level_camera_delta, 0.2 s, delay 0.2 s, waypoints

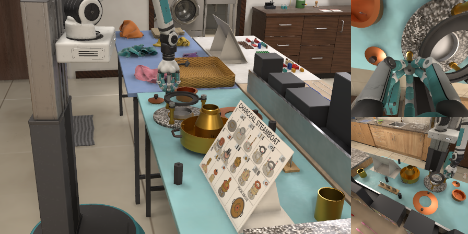R -22 728 2059, 0 100 0, -54 0 -84, 22, tips 0 -19 147, 18 -6 146, 12 15 147, -10 15 146, -18 -6 146. Base. Camera 847, 1 39 92, 100 -2 0

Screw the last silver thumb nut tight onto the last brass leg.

R500498500500487500502t500499500i501500500m500501500r499501500l499500500 B500500500
